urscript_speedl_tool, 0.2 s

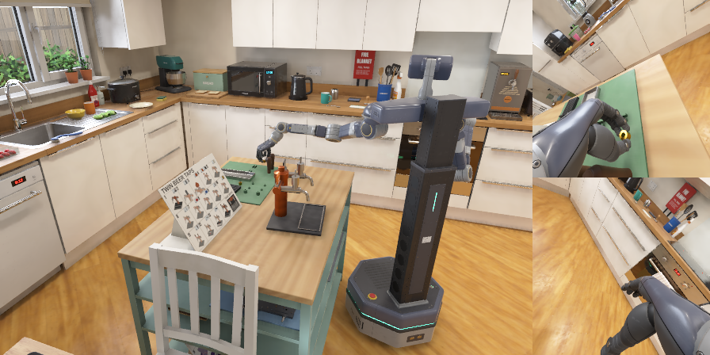R 1066 765 2050, 0 100 0, -21 0 98, 96, tips 15 -12 123, 21 106 124, 4 106 125, -13 107 122, -28 104 102. L -18 825 2049, 0 100 0, 100 0 5, 10, tips 15 -32 125, 25 -56 126, 6 -56 125, -10 -41 59, -21 -39 53. Base. Camera 877, 0 42 91, 100 0 0

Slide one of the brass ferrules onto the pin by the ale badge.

speedl(in_tool([0.000, 0.000, 0.000, 0.00, 0.00, 0.00]), a=5) # right
rq_move(0) # right
set_thumb([0.000, 0.000, 0.000]) # right
set_index([0.000, 0.000, 0.000]) # right
set_middle([0.000, 0.000, 0.000]) # right
set_ring([0.000, 0.000, 0.000]) # right
set_little([0.000, 0.000, 0.000]) # right
speedl(in_tool([-0.138, -0.085, -0.154, 0.01, -0.01, -0.18]), a=5) # left
rq_move(255) # left
set_thumb([0.000, 0.000, 0.000]) # left
set_index([0.000, 0.000, 0.000]) # left
set_middle([0.000, 0.000, 0.000]) # left
set_ring([0.000, -0.004, -0.006]) # left
set_little([-0.002, -0.005, -0.008]) # left
set_base([0.000, 0.000, 0.00])
